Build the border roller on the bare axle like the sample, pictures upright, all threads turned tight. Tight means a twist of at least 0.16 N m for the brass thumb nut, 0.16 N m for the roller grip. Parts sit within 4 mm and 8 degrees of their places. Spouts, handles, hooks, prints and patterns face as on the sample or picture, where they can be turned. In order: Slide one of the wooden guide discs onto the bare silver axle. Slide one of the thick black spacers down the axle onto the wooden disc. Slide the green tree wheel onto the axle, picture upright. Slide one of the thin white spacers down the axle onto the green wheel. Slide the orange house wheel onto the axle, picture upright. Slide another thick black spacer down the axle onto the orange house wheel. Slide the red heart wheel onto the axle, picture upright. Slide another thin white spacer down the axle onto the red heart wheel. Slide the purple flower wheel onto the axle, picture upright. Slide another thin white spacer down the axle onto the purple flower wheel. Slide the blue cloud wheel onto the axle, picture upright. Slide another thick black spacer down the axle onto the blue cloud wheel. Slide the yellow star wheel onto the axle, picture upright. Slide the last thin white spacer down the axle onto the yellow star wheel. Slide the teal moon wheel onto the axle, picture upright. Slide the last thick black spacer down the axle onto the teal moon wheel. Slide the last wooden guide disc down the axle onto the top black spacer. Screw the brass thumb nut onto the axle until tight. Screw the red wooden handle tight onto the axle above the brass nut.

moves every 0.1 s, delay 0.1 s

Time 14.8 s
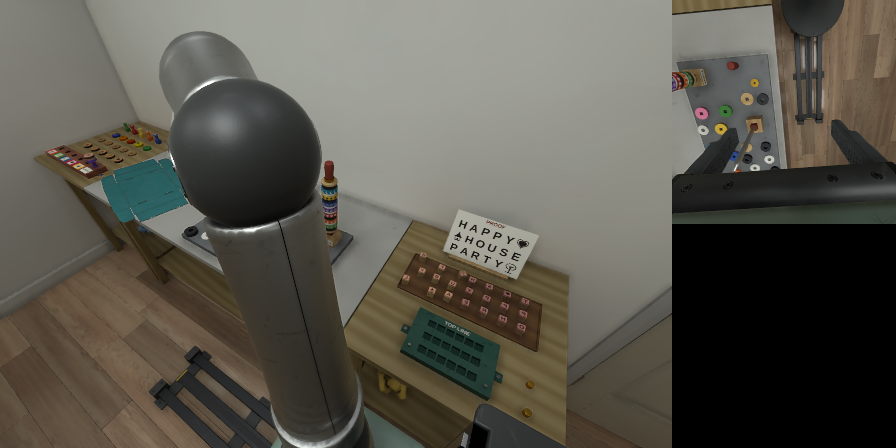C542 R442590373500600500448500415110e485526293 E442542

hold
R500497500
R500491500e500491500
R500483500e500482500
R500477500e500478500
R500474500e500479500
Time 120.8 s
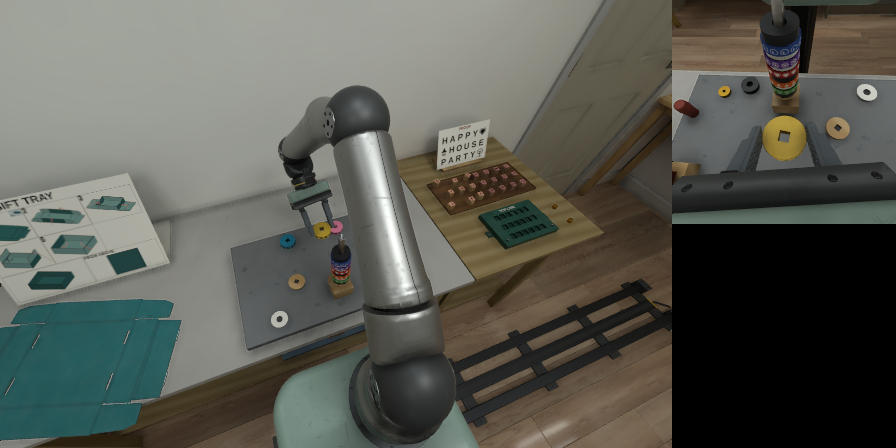C553 R491661367534572440412500452050e508561343 E481552

R507454487499497500500
R507453486499497500500
R508455483499497499500
R510458479500497499500
R513467471500497500500
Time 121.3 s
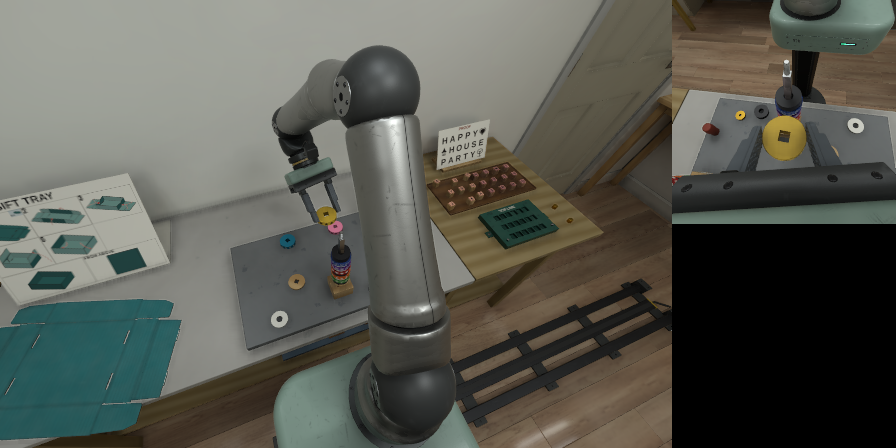C553 R495635358537572441416500446050e512543328 E481552

R516477464499497500500
R515489468
R511498477500499500500
R506501488
hold
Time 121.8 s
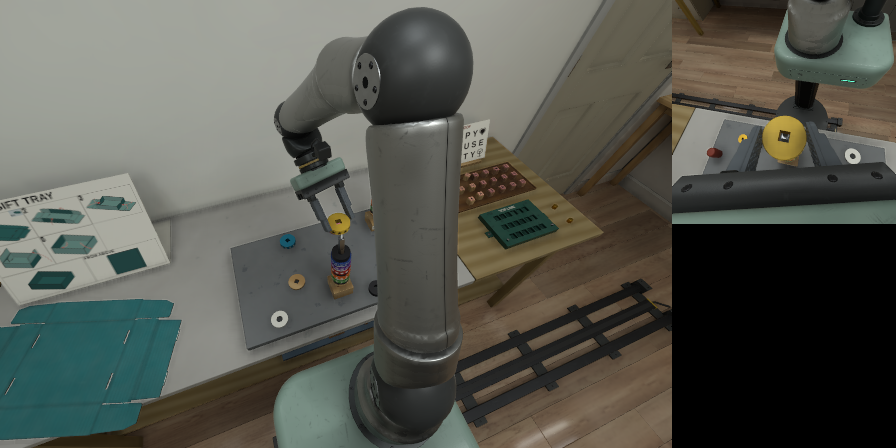C553 R503625341540572443418500442050e517530310 E481552

hold
hold
R502503499e503501504
R503507498
R502512499
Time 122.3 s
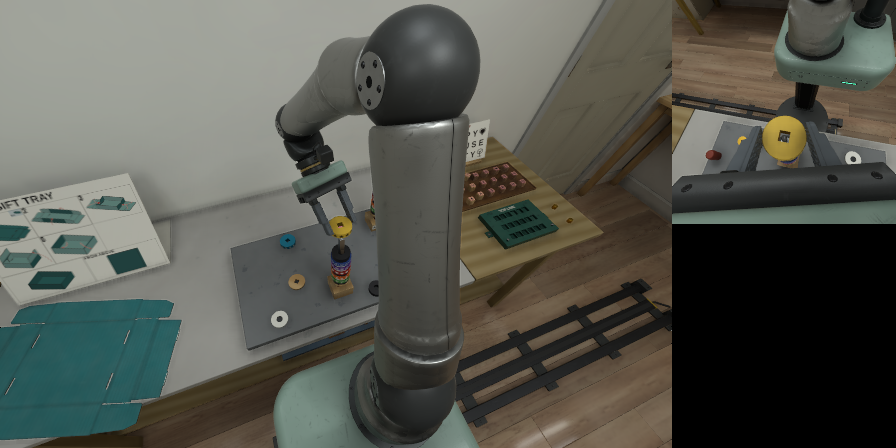C553 R504625341540572443418500442050e518531311 E481552

R500514500
R500515500
R500517500
R500523500
R500528500
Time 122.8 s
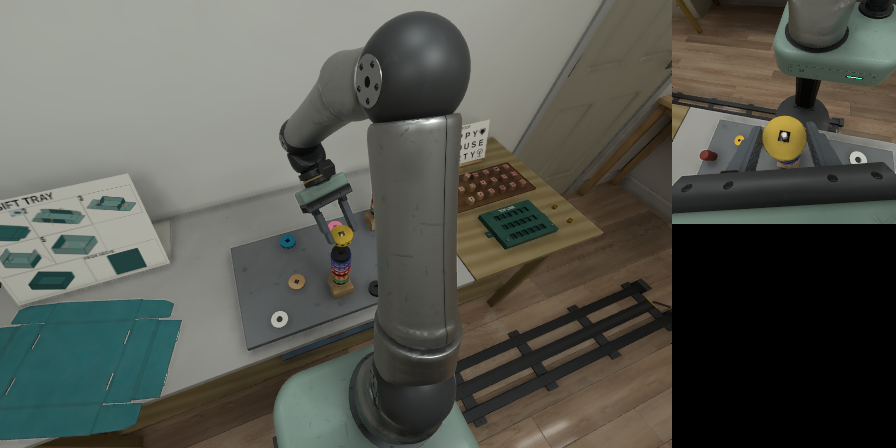C553 R504633341540572443418500442050e517533315 E481552

R500521500
R500511500
R500512500
R499516501
R499512500
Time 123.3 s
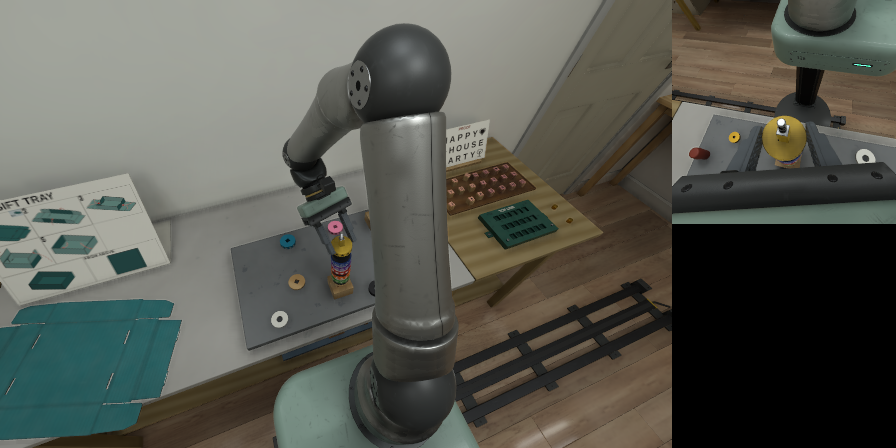C553 R504644341540572443418500442050e516537321 E481552

R500505500500500500515
hold
hold
hold
hold
hold
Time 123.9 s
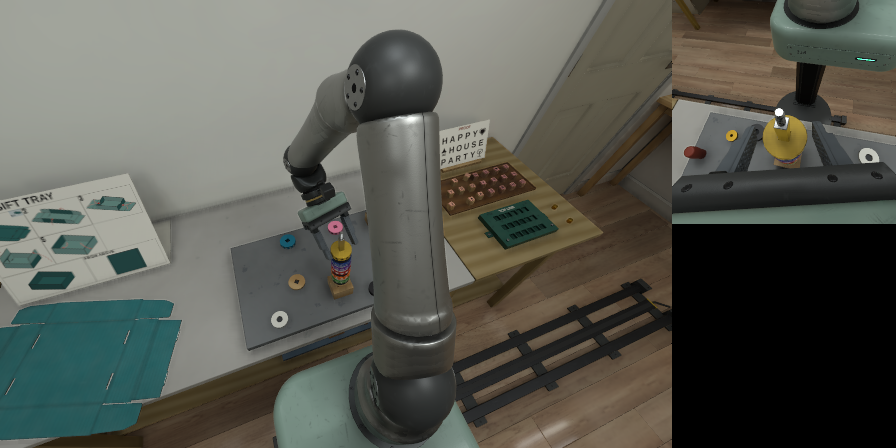C553 R504647341540572443418500442065e515539323 E481552

R490501510
R478503519
R466512517
R459520508500499500494
R459528495
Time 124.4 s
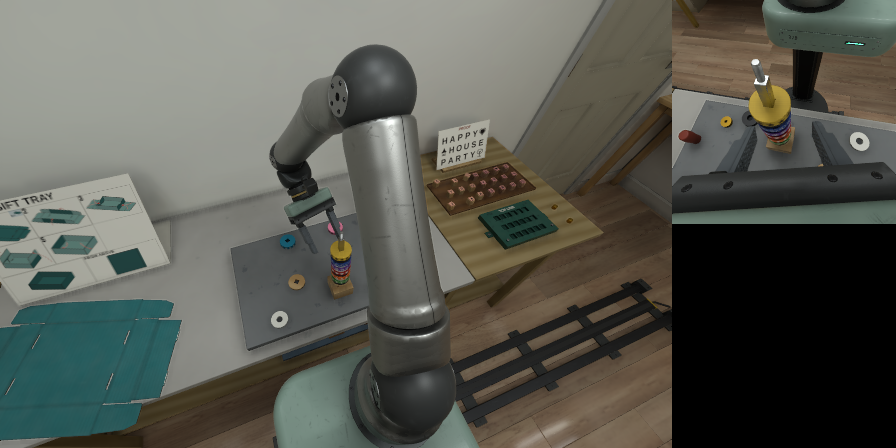C553 R493651347540572443418500442062e511544329 E481552

R463533483500500500500
R468535474500501500500
R471536471500502500500
R474536470501502501500e482520508
R475536469501502501500
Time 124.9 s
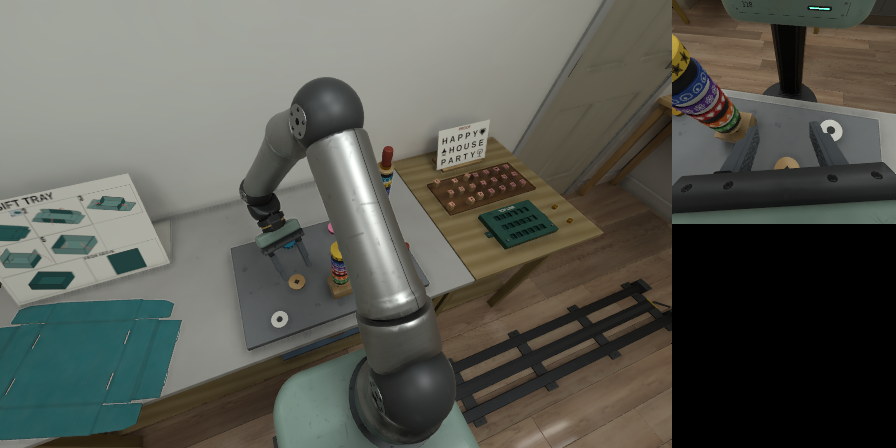C553 R473672334540572443418500443059e495558337 E481552

R476536468500503500500
R476535469500503500500
R481528475500502501500
R487520481
R494511490
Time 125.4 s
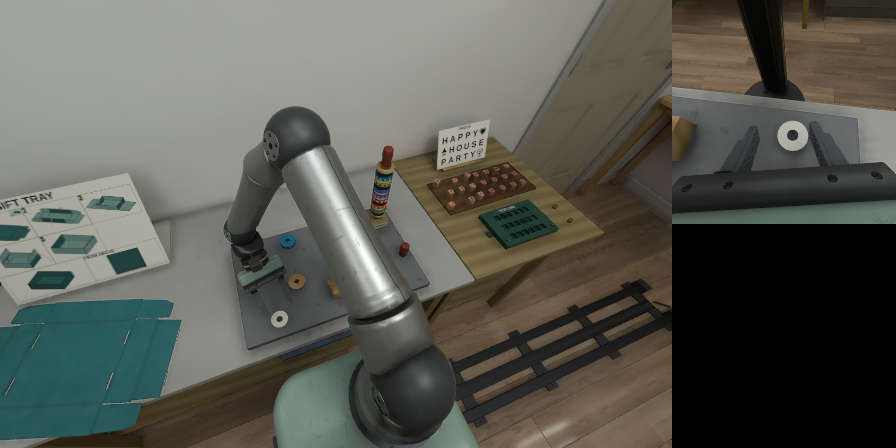C553 R461688318538572441416500446059e484569339 E481552

R498503497500501500500
hold
hold
R502510498
R504520495
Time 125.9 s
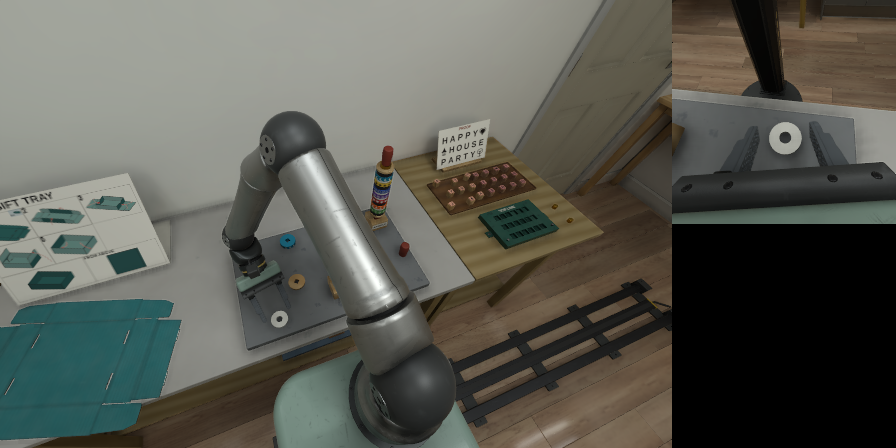C553 R461691317537572441415500447059e483571339 E481552

R503519496
R501513498
R500508500
R500504500
hold
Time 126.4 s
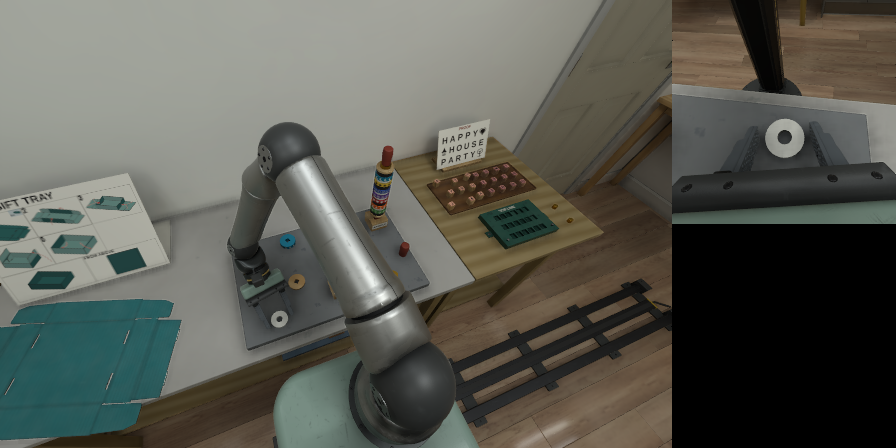C553 R462697316537572441415500447059e481575341 E481552

hold
R500500500500500500476
hold
hold
hold
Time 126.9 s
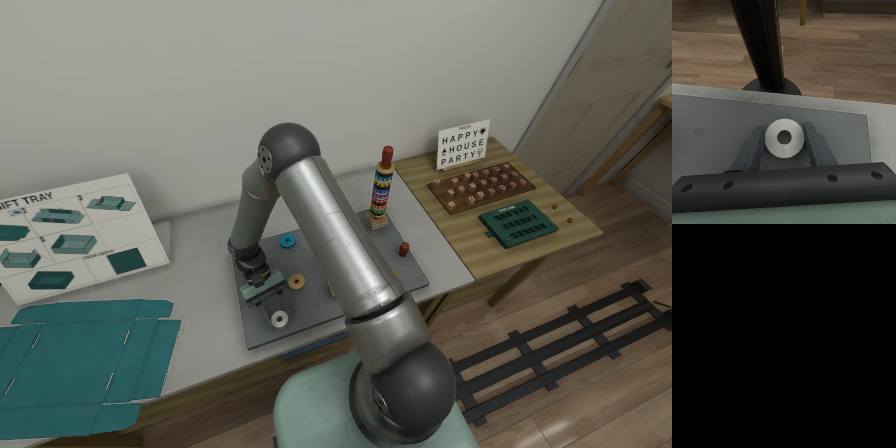C553 R462698316537572441415500447045e481576341 E481552

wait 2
R501489501
R503476502
R508463505
R512455509
R517452512500500500500
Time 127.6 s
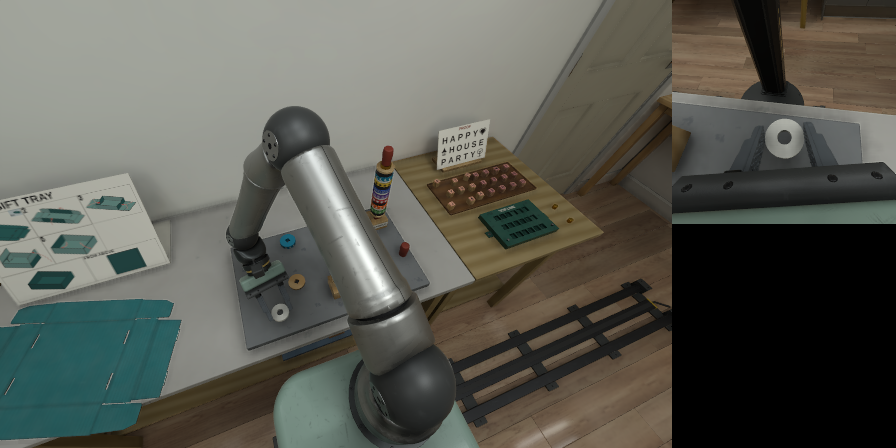C553 R464685318537572441415500447045e485567338 E481552

R520453514
R522455515e528469487
R523456516
R523456515
R522455514
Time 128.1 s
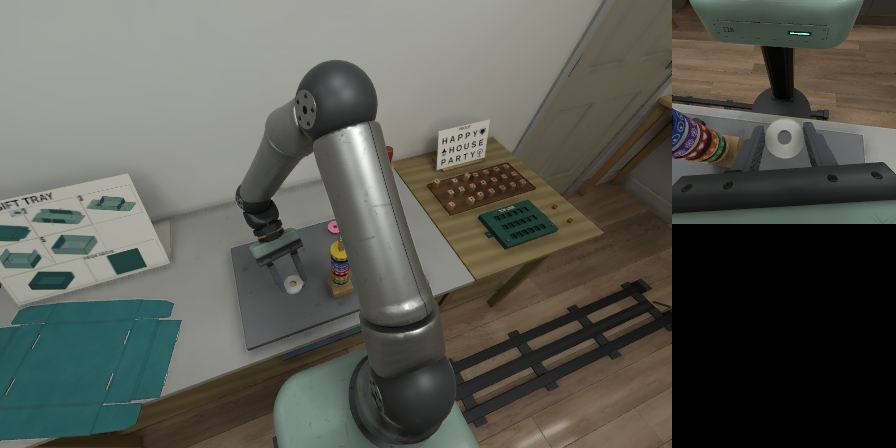C553 R476660326536572441415500447045e500548330 E481552

R520454513
R519453512
R519453510
R521455511
R529465516
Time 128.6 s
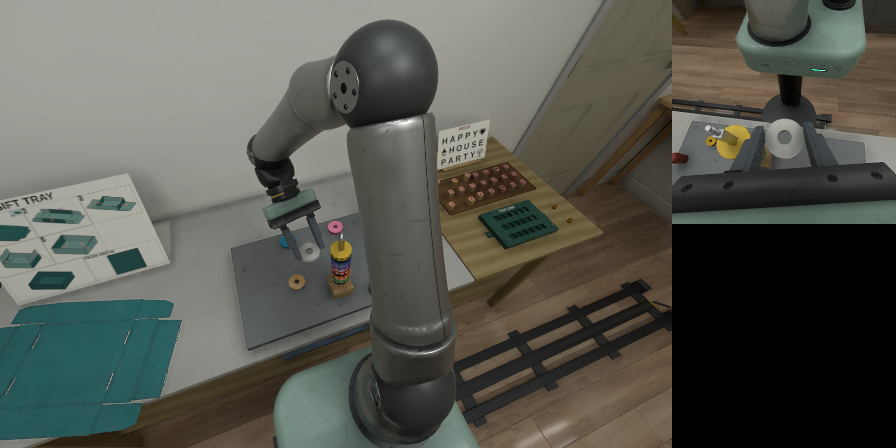C553 R487634333536572441415500447045e511535316 E481552

R536476520
R533488518
R525498513
R513501507
hold
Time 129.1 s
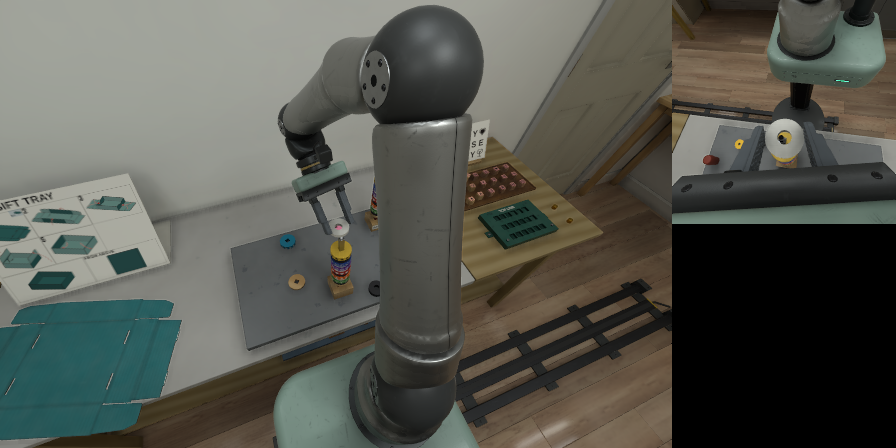C553 R503625341537572441415500447045e518531311 E481552

hold
hold
R501504498
R502509497
R502513498
